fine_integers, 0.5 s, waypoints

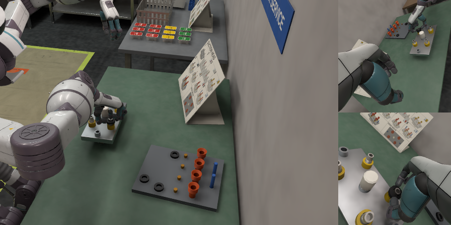R 567 126 102, 1 0 -100, 88 47 1, 19, tips 24 30 133, 25 84 136, 8 55 80. L 452 578 303, 0 0 -100, -71 71 0, 50, tips 21 -23 153, 30 -93 155, 6 -94 154. Base. Camera 888 -952 981, -6 81 -59, 99 12 6
56713,12642,10222,16121,26843,72,1923,2413,3014,13348,2546,8442,13561,848,5513,7957,45200,57840,30327,-11992,29006,14,4981,2133,-2299,15323,2974,-9282,15462,595,-9358,15430,0,0,0

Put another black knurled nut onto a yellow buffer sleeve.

60883,11629,13497,16125,26842,71,2961,2407,2381,13295,2441,9274,13461,848,5449,9179,45238,57828,30299,-12222,28906,30,5025,2125,-2307,15325,2972,-9277,15471,597,-9364,15426,-18,9,6
